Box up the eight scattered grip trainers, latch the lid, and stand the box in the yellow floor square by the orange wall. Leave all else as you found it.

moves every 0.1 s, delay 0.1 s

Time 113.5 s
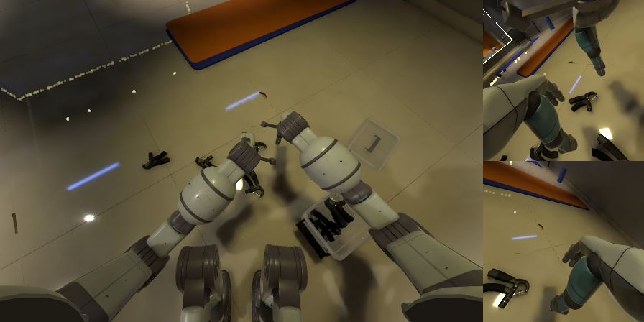C569 R549672356499600501538500593090t521503653i530613655m506613655e612624241 L506671329500600500499500400090t521498653i530387655m505387655e424640223 E500569

R475527503 L464519498500515499500e445484498
R470531504 L458522497500517499500e436478499
R466534504 L453523497499519499500
R466534504e470511507 L452524497499519499500
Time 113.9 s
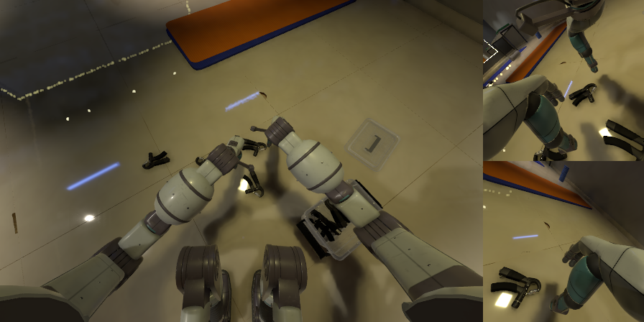C569 R539682357499600500538500593090t521503653i530613655m506613655e603628242 L492679328499600500478500402090t521498653i530387655m505387655e404634223 E500569

R468532503e472509507 L452524498500519499500
R472529504e474508506 L452524497500519499500
R475524503e476507505 L452523497499519499500
R479520502e480505504 L453524497499519499500
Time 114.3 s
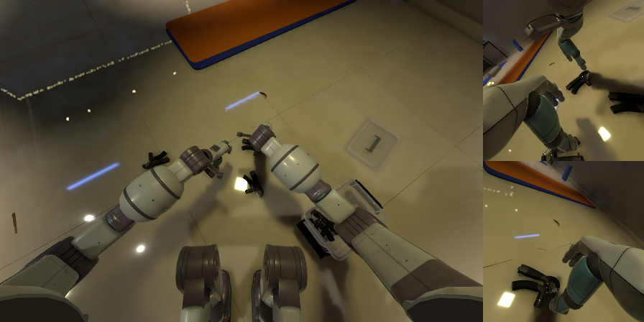C569 R526696359500600500538500593090t521503653i530613655m506613655e590632245 L473688327499600501452500412090t521498653i530387655m505387655e379621224 E500569

R484516502 L455523498499518499500
R488513502 L458520498499517499500
R494507501 L463517499499514499500
L469515499499512499500
